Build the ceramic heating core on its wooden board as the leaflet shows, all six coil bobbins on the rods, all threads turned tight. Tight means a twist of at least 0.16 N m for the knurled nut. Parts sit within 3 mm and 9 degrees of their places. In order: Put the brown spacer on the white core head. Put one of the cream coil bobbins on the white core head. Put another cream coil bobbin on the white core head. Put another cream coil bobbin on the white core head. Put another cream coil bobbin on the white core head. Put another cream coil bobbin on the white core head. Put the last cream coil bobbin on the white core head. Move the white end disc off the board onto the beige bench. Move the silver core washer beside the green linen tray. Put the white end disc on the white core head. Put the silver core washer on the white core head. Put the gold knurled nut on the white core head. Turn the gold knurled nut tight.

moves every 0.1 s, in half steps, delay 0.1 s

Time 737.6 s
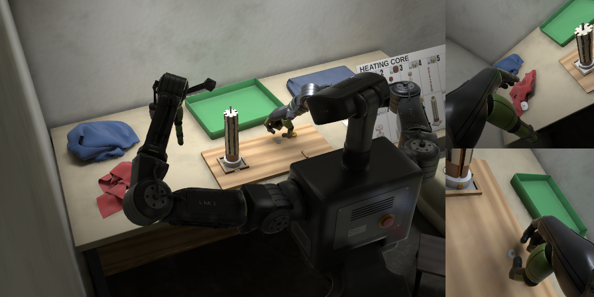C538 R537783627500600500417500555016t516525607i517569608m506543574r490540566l478539560e632728596 L456713543500600500537500407096t515512623i521394624m504394625r487393622l472396602e451694452

R504486498
hold
R501498498
hold
R501508498
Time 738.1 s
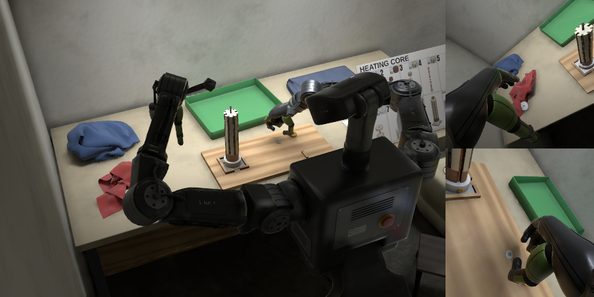C538 R538780627500600500417500555019t517523606i517570608m506543574r490540566l478539560e632726596 L456713544500600500537500407096t515512623i521394624m504394625r487393622l472396602e451694452

R503524500
R503536500
R503538500
R501534498
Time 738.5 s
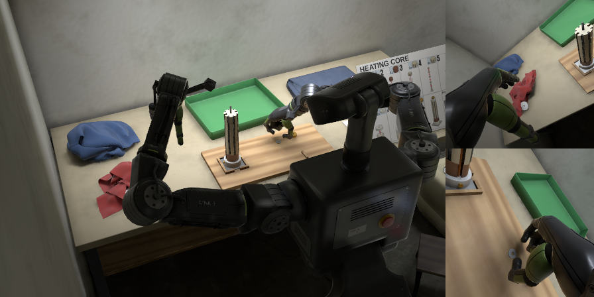C538 R538786627500600500417500555019t517523606i517570608m506543574r490540566l478539560e632730596 L456713544500600500537500407096t515512623i521394624m504394625r487393622l472396602e451694452

R501524498e497508500
R503512500e500500500
hold
R503498500
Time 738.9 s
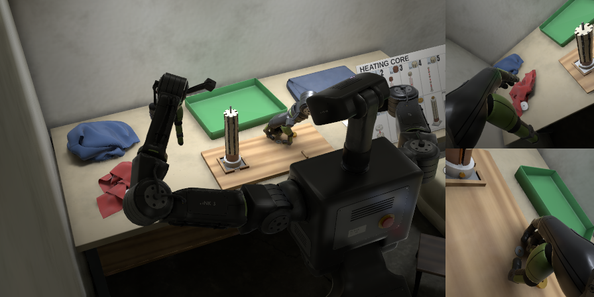C538 R537791627500600500417500555019t517523606i517570608m506543574r490540566l478539560e631731596 L456713543500600500537500407096t515512623i521394624m504394625r487393622l472396602e451694452

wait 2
Rt501505500i501495500
hold
Rt500504500i500495500
Rt500502500i501495500
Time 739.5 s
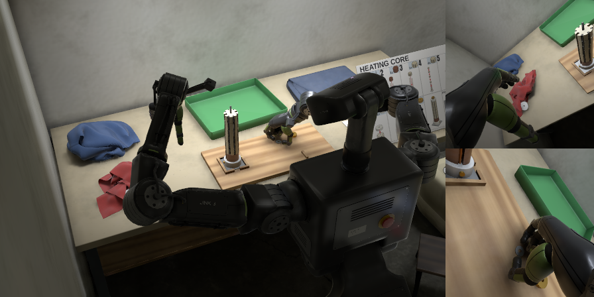C538 R538791627500600500417500555014t518526606i518567608m506543574r490540566l478539560e631731596 L456713544500600500537500407096t515512623i521394624m504394625r487393622l472396602e451694452

Ri501495500
Rt500497500i501495500
Ri500495500
Ri500495500
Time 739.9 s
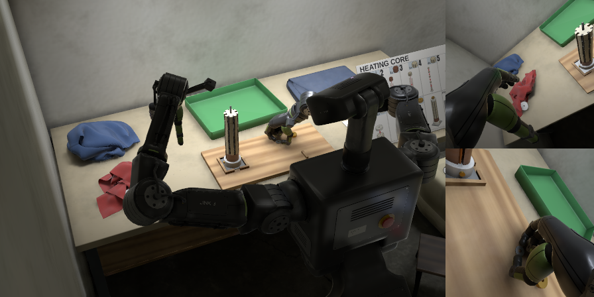C538 R538791627500600500417500555009t518528606i518561608m506543574r490540566l478539560e631731596 L456713544500600500537500407096t515512623i521394624m504394625r487393622l472396602e451694452

Ri500495500
Ri501495500
Ri501495500
Rt500501500i500499500
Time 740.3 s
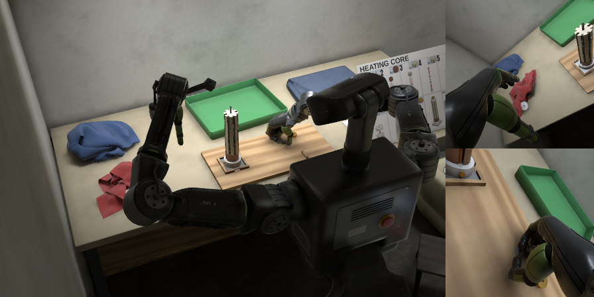C538 R537791627500600500417500555009t517525606i519555608m506543574r490540566l478539560e631731596 L456713544500600500537500407096t515512623i521394624m504394625r487393622l472396602e451694452

Rt500505499i500498498m500500498r500500498l501500499
Rt500506499i500497498m500500497r500500497l501500497
Rm500500497
Rt500504500i500499501m500500502r500500502l500500501
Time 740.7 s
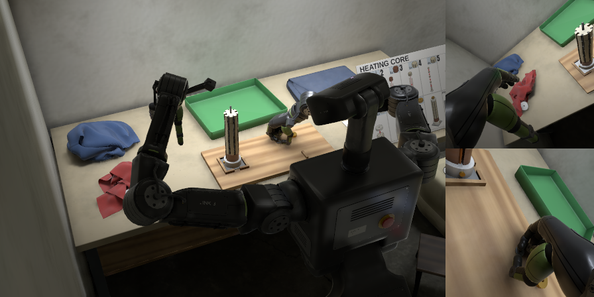C538 R537791627500600500417500555002t518530606i519551606m507543572r490540564l479539558e631731596 L456713544500600500537500407096t515512623i521394624m504394625r487393622l472396602e451694452

Rt500504501
Rt500504501
Rt500505500
Rt500505500
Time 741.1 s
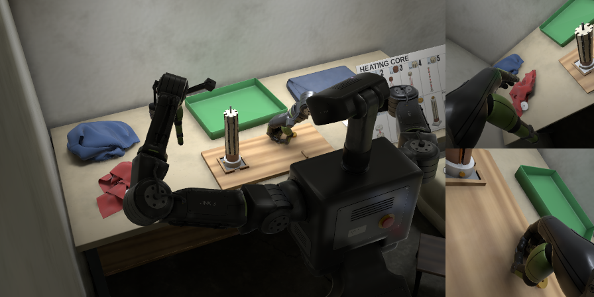C538 R538791627500600500417500555000t518535607i519551608m507543574r490540566l479539559e631731596 L456713544500600500537500407096t515512623i521394624m504394625r487393622l472396602e451694452

Rt500505500
Rt500505500
Rt500505500
Rt500501499i500498499m500500499r500500499
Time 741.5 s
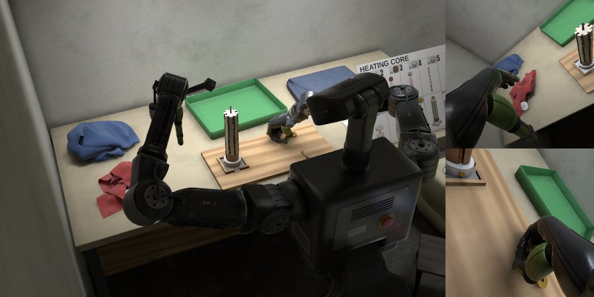C538 R538791627500600500417500555000t518540607i519552608m507543575r490540566l479539560e631731596 L456713544500600500537500407096t515512623i521394624m504394625r487393622l472396602e451694452

Rt500502498i500496498m500500497r500500497l500500498
R503490500t500500498i500498498m500500498r500500498
R503478500t500494500i499507500l500500499
R501468498t500488500i498516500m499500502r500500502l500500501
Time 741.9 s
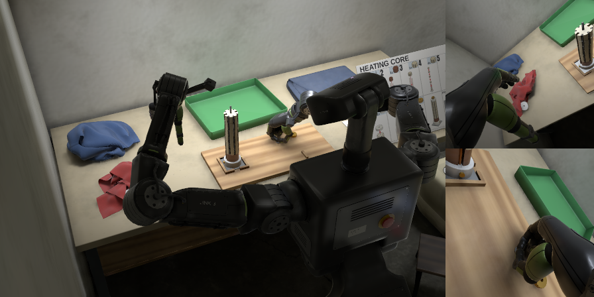C538 R538789627500600500417500555000t517539606i519552607m507543572r490540564l479539558e632730596 L456713544500600500537500407096t515512623i521394624m504394625r487393622l472396602e451694452

R502462497t500488499i498517500
R504462498t500489500i499513500
R503464500i499506500
R501474498
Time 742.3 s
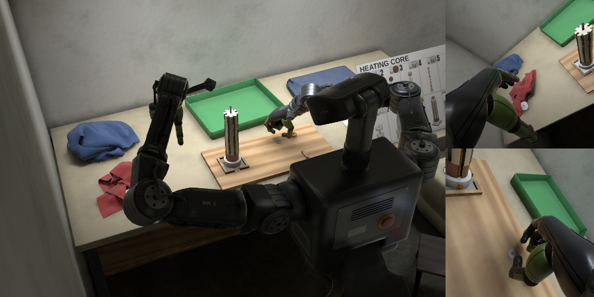C538 R538782627500600500417500555017t517525606i517570608m506543574r490540566l478539559e632727596 L456713543500600500537500407096t515512623i521394624m504394625r487393622l472396602e451694452

hold
R501496498
hold
R503498500
R503508500
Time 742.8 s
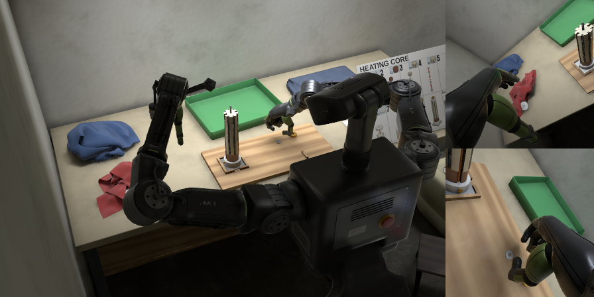C538 R537780627500600500417500555018t517524606i517570608m506543574r490540566l478539559e632726596 L456713544500600500537500407096t515512623i521394624m504394625r487393622l472396602e451694452

R503524500
R504536498
R504538498e497514500
R503534500
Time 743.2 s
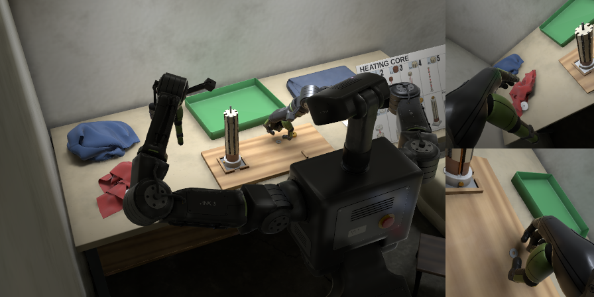C538 R538786627500600500417500555018t517524606i517570608m506543574r490540566l478539559e632729596 L456713544500600500537500407096t515512623i521394624m504394625r487393622l472396602e451694452

R503524500
R503512500
R503502500
hold
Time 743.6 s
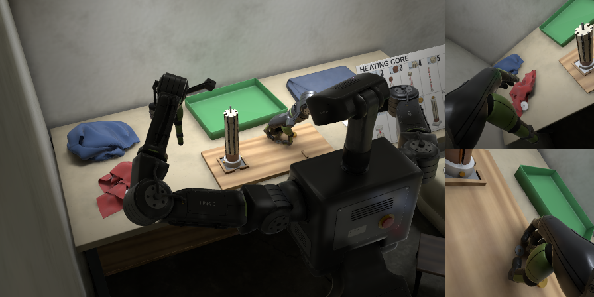C538 R538791627500600500417500555018t517524606i517570608m506543574r490540566l478539559e632731596 L456713543500600500537500407096t515512623i521394624m504394625r487393622l472396602e451694452

hold
Rt500505500i500495500
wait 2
Ri501495500
Rt500501500i501495500
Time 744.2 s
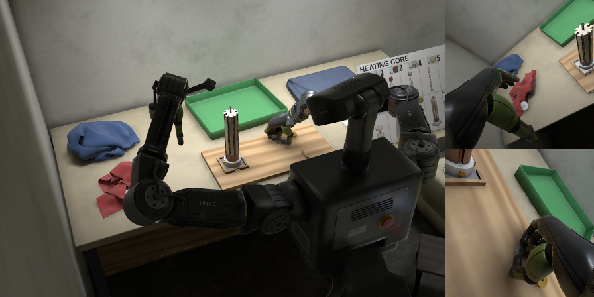C538 R538791627500600500417500555011t517528606i517566608m506543574r490540566l478539559e632731596 L456713544500600500537500407096t515512623i521394624m504394625r487393622l472396602e451694452

Rt500497500i501495500
Rt500496500i501495500
Ri500495500
Ri500495500
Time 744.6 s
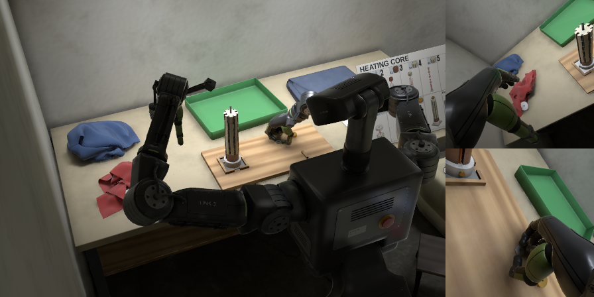C538 R538791627500600500417500555010t517526606i519560608m506543574r490540566l478539559e632731596 L456713544500600500537500407096t515512623i521394624m504394625r487393622l472396602e451694452

Ri500495500
Ri501495500
Ri501495500
Rt500502500i500498499
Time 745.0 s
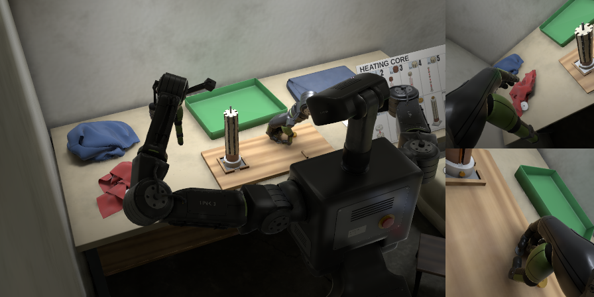C538 R538791627500600500417500555009t517526606i519555608m506543574r490540566l478539559e632731596 L456713544500600500537500407096t515512623i521394624m504394625r487393622l472396602e451694452

Rt500505499i500497498m500500498r500501498l501500499
Rt500505500i500498499m501500500r499500500l500500501
Rt500505500i500498500
Rt500504501m500500501r500500501l500500501
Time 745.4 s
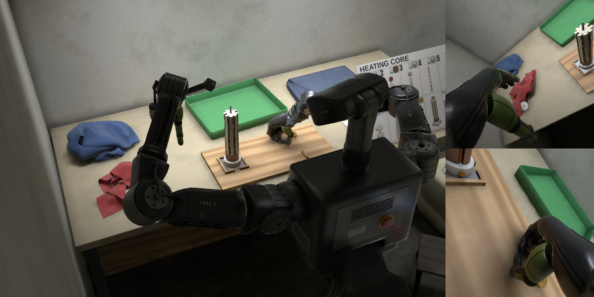C538 R538791627500600500417500555002t517530606i519552607m506543573r490540565l479539559e632731596 L456713544500600500537500407096t515512623i521394624m504394625r487393622l472396602e451694452

Rt500505500
Rt500505500
Rt500505499
Rt500505500
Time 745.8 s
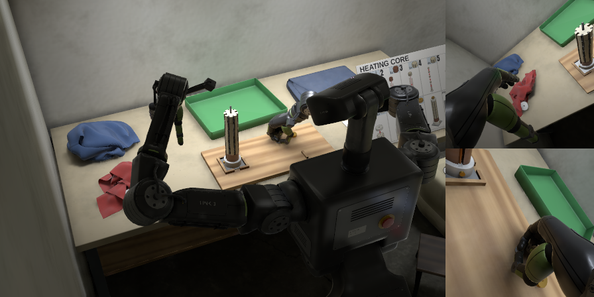C538 R538791627500600500417500555000t517536607i519551608m506543574r490540566l479539560e632731596 L456713544500600500537500407096t515512623i521394624m504394625r487393622l472396602e451694452

Rt500505500
Rt500504500
Rt500500499
Rt501502498i501497498m500500499r500500499l500500499
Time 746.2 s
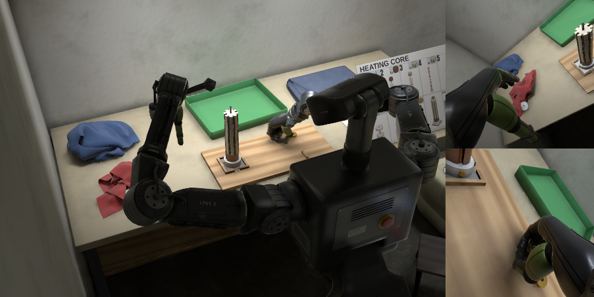C538 R538791627500600500417500555000t517540607i519552608m506543574r490540566l479539560e632731596 L456713544500600500537500407096t515512623i521394624m504394625r487393622l472396602e451694452

R501492498t500500499i500499499
R501480498t500495501i499507500
R503468500t500488501i498516500m500500501r500500501l500500501
R504462498t500487500i498517500
R504462498t500490500i499513500
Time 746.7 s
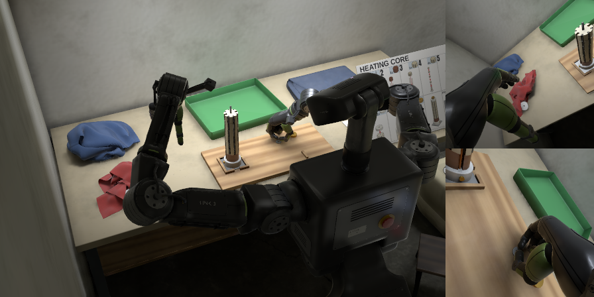C538 R538787627500600500417500555005t517532607i518561608m506543573r490540566l478539559e632729596 L456713543500600500537500407096t515512623i521394624m504394625r487393622l472396602e451694452

R501464498t499494501i499506500
R501474498t500497500
R501488498
R503496500t500499499
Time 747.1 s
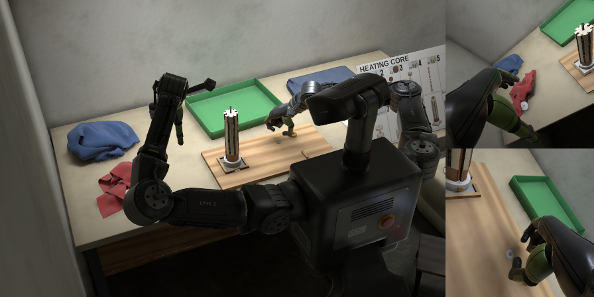C538 R538781627500600500417500555018t517524607i517570607m506543574r490540566l478539560e632727596 L456713543500600500537500407096t515512623i521394624m504394625r487393622l472396602e451694452

hold
hold
R503514500
R501532498
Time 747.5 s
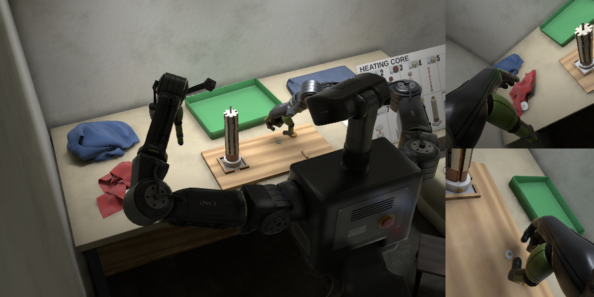C538 R538782627500600500417500555018t517524606i517570607m506543574r490540566l478539560e632727596 L456713543500600500537500407096t515512623i521394624m504394625r487393622l472396602e451694452

R501540498e494512501
R503536500
R503528500
R501520498
